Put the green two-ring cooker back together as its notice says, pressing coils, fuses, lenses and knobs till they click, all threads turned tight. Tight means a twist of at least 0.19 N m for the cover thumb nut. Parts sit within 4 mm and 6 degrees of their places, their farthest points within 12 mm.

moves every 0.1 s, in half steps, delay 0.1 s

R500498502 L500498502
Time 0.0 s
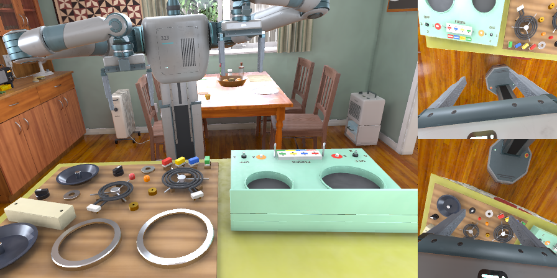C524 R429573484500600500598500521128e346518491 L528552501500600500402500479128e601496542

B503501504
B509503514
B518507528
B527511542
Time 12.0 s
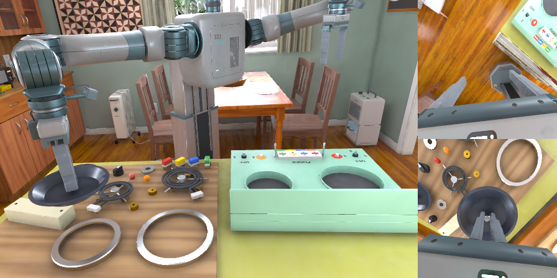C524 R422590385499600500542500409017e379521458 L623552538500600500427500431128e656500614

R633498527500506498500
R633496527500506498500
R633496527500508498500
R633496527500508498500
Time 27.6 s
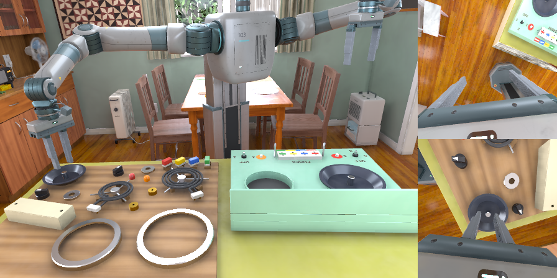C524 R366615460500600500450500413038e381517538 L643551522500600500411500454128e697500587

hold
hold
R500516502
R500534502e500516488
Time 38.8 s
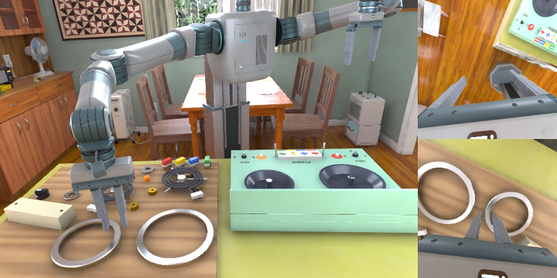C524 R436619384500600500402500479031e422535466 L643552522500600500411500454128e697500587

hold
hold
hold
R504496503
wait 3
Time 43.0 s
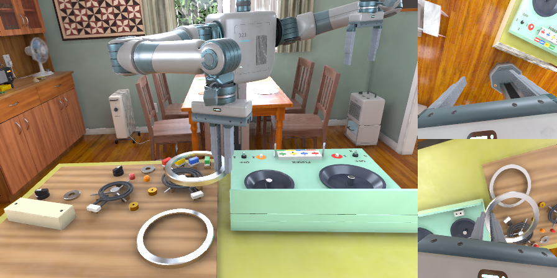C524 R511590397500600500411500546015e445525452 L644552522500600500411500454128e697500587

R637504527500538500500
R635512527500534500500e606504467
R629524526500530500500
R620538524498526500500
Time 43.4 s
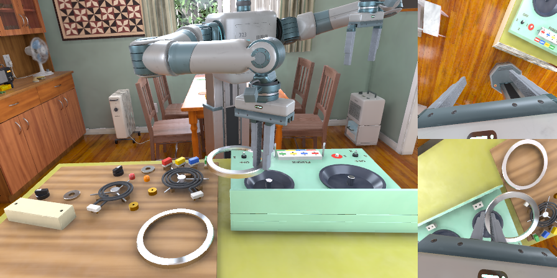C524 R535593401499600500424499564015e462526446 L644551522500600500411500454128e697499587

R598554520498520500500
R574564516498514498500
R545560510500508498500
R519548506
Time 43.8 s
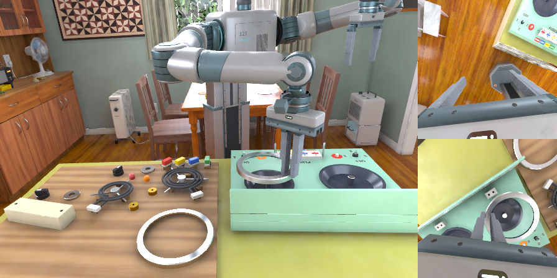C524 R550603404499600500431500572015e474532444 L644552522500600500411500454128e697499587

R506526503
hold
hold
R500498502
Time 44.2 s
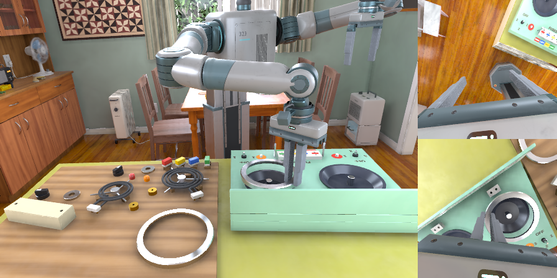C524 R551607404500600500431500572015e475534445 L644552523500600500411500454128e697499587

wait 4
R496498501
hold
hold
hold
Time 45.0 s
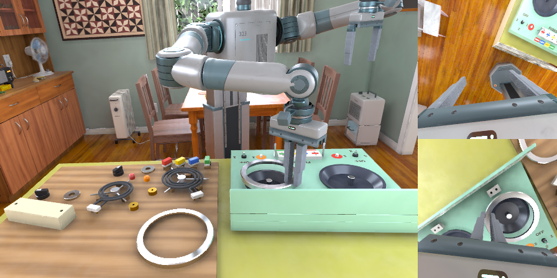C524 R550607404500600500431500572015e475534445 L644552522500600500411500454128e697499587

R497512504
R497524504
R498528502
R498522502
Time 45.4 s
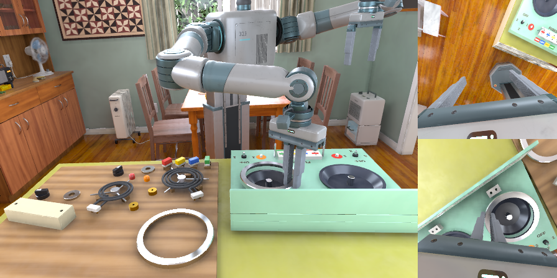C524 R550611404500600500431500572015e475536445 L644552522500600500411500454128e697499587

R498516502
R499512504
R500506502
hold
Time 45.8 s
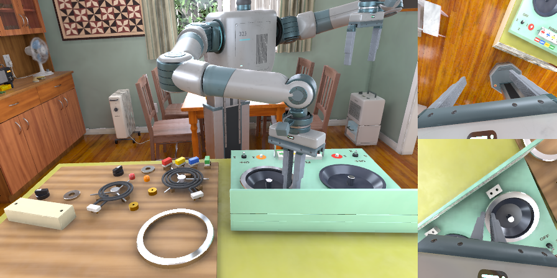C524 R550613404500600500431500572015e475537445 L644552522500600500411500454128e697499587

hold
hold
R500498502500500500515
hold
R500496502
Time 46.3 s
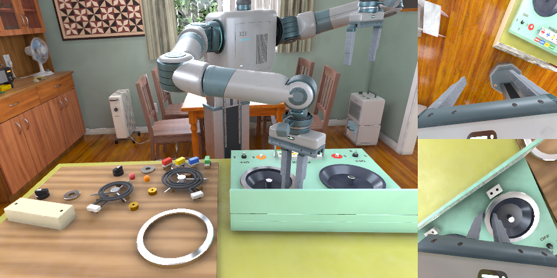C524 R550614404500600500431500572030e476537445 L644552522500600500411500454128e697499587

R498494502
R498484502
R495474503500502498500
R485470503500504498500
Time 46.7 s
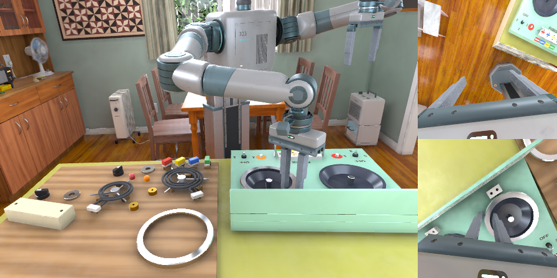C524 R550611404500600500431500572030e475536445 L644552522500600500411500454128e697499587

R465472502500506500500
R433480502500512500500
R402486502500518500500
R378492502500526500500
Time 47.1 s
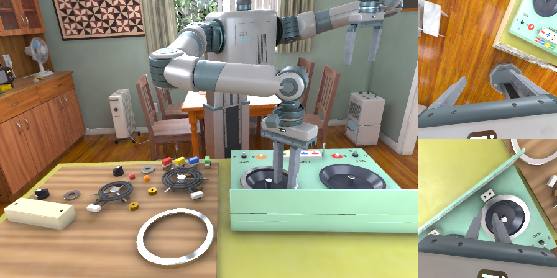C524 R541608404500600500436500577030e466534446 L644552522500600500411500454128e697499587

R367494504500530500500
R365496504500534500500
R365498504500536500500
R365498504500538500500
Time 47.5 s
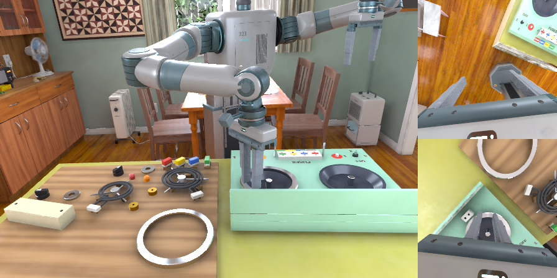C524 R517607404501600500452501588030e446534452 L643552522500600500411500454128e697499587

R365500504502538502500
R363504503502538502500e416488546
R365508504500536500500
R371516505500532500500
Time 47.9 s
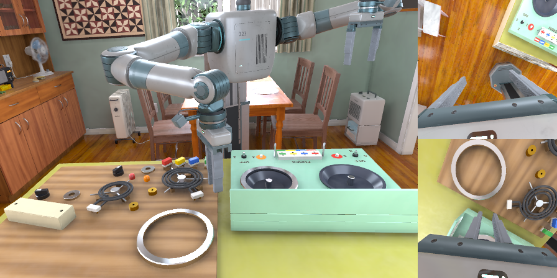C524 R493608404500600500473500596030e429532461 L644552522500600500411500454128e697499587

R379524504500528500500
R398534504500522502500
R418542501500516502500
R449544503
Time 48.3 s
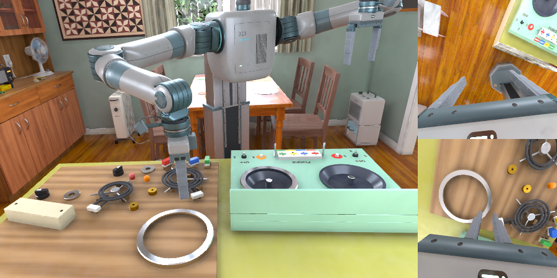C524 R474614404500600500488500599030e419532468 L643551522500600500411500454128e697500587

R473538503500504500500
R489522502
hold
hold
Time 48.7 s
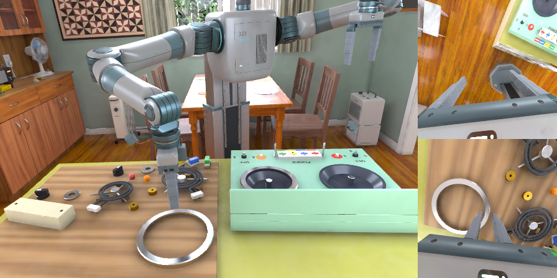C524 R471619404500600500490500599030e418534469 L643552522500600500411500454128e697500587

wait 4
R504498503
hold
hold
hold
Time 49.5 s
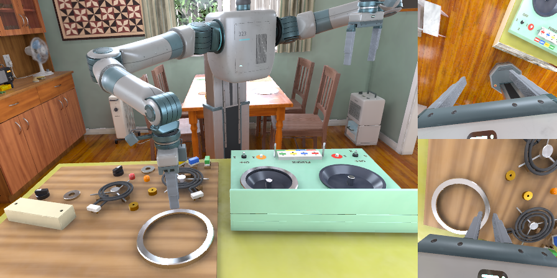C524 R471619404500600500490500599030e418534469 L643552522500600500411500454128e697499587

R500516502
R500532502
R499540504
R499534504
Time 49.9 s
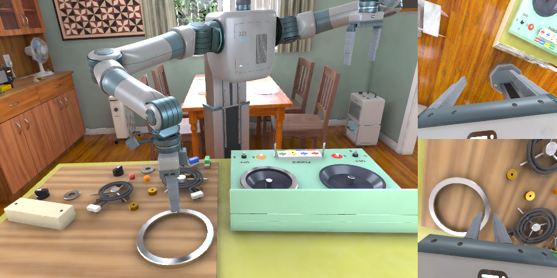C524 R471624404500600500490500599030e419535469 L643552522500600500411500454128e697499587

R500522502
hold
hold
hold
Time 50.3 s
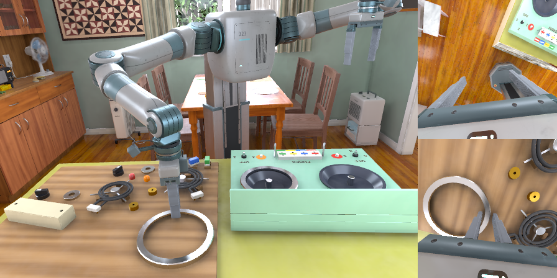C524 R471627404500600500490500599030e419536469 L643552522500600500411500454128e697499587

R501498504500500500470
hold
hold
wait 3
R500484502
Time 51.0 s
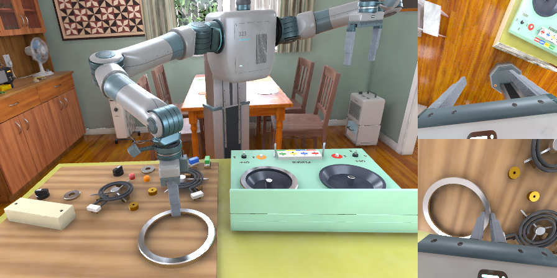C524 R471627404500600500490500599016e420536469 L643552522500600500411500454128e697499587

R502466502
R502432500
R506402501
R509378504498498500500e496460497
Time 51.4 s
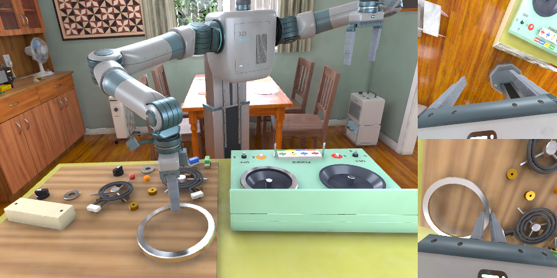C524 R471618404500600500490500599016e418534469 L643552522500600500411500454128e697499587

R517368507500496500500
R531372508500494500500
R545388510500490500500
R567420514500484502500
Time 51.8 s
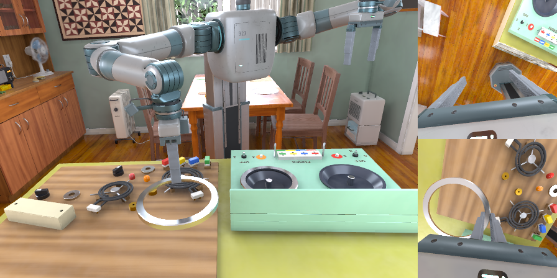C524 R476596405500600500487500599016e418527469 L643552522500600500411500454128e697499587

R586452518500480502500
R608478522500472500500
R626492525500466500500
R633496527500460500500e576498449
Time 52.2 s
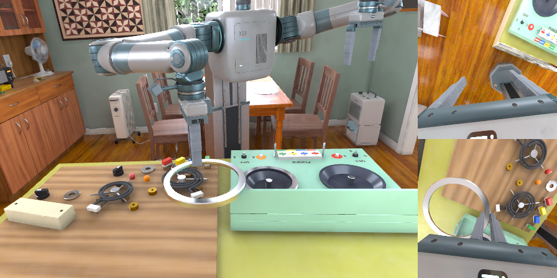C524 R493590408500600500471500596016e427527462 L643552522500600500411500454128e697499587

R637498529498456500500
R637496527498454498500
R637496529498454498500
R637496527500454498500
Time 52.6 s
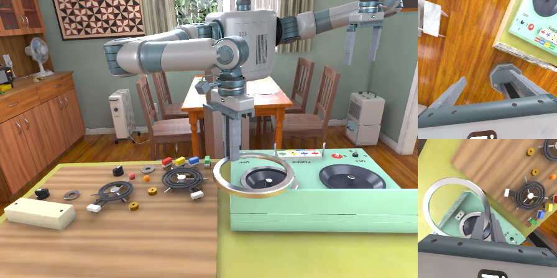C524 R517590413499600500446500584016e442527453 L644552522500600500411500454128e697500587

R635496527500452500500
R635498527500452500500
R635500527498454500500
R637506529498456498500
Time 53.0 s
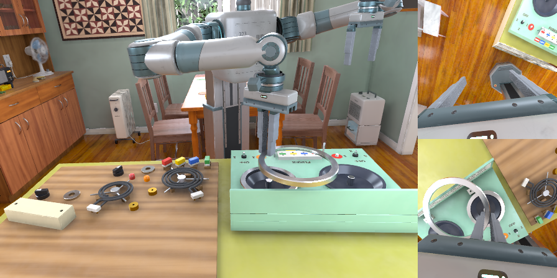C524 R541591418499600500424499565016e462528446 L644552522500600500411500454128e697500587

R635512529498460498500
R631524528498464498500e619512485
R624536525498468498500e618518491
R602554521498474498500e598528498
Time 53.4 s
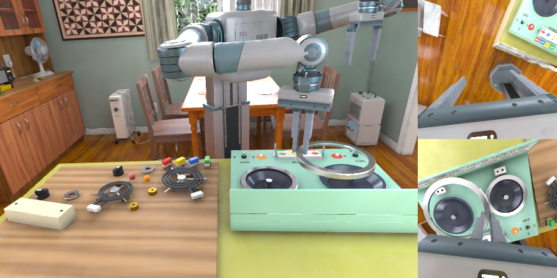C524 R565595422499600500411499546016e483529444 L644552522500600500411500454128e697499587

R576568516498482498500e577536502
R545564510498490498500
R522548504
R506526501
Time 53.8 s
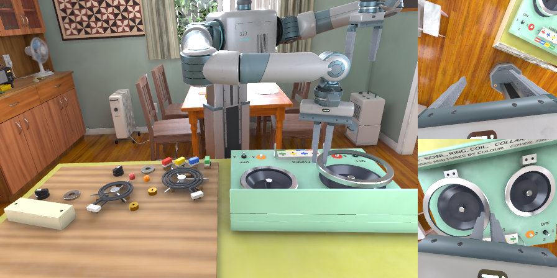C524 R576606424499600500408500538016e493535444 L644552522500600500411500454128e697499587

R500510502
hold
hold
hold
hold
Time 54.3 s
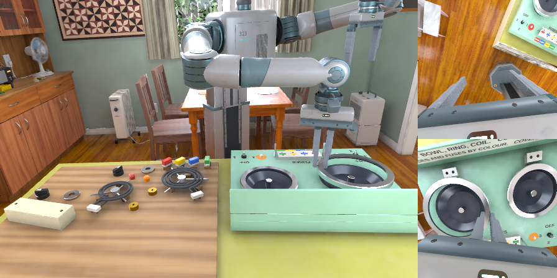C524 R576607424500600499408500538016e493536444 L644552523500600500411500454128e697499587

R496498501
R494498501
hold
hold
hold
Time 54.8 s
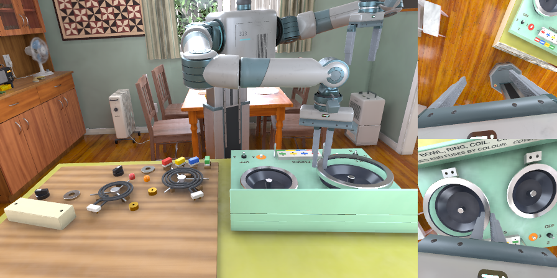C524 R575607424500600499408500538016e492536444 L644552523500600500411500454128e697499587

R498512502
R498524502
R498528502
R498522502
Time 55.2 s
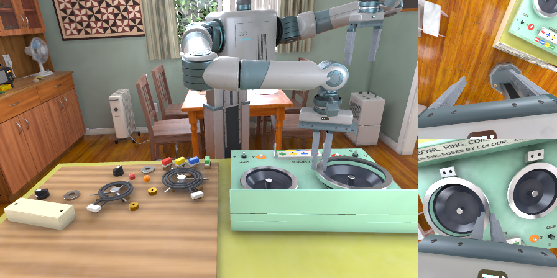C524 R575611424500600500408500538016e492538444 L644552523500600500411500454128e697499587

R500516502
R500512502
hold
hold
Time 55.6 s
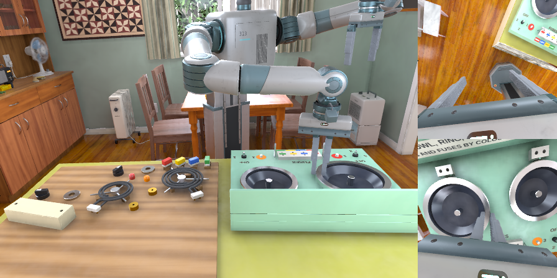C524 R575614424500600500408500538016e492539445 L644552523500600500411500454128e697499587

hold
R498500502500500500521
hold
R498498502
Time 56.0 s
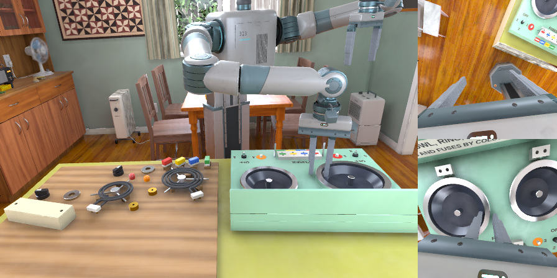C524 R575614424500600500408500538037e493539445 L644552523500600500411500454128e697499587

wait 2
R498496502
R498494502
R498484502
R496474501
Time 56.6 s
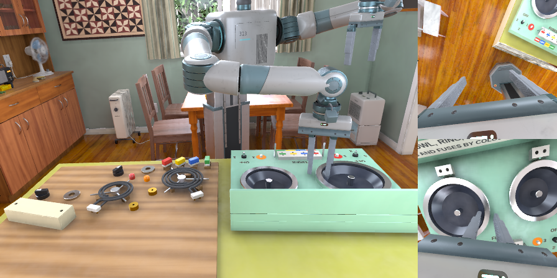C524 R575613424500600500408500538037e492539445 L644552523500600500411500454128e697499587

R479470502
R457472502
R422480504
R395490505502498500500
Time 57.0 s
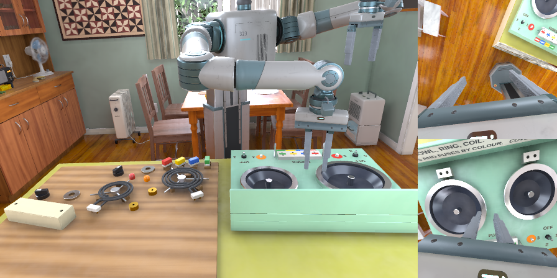C524 R569608425500600499408500538037e486536444 L644552523500600500411500454128e697499587

R375496507
R368498508
R366498510
R366498510500498500500
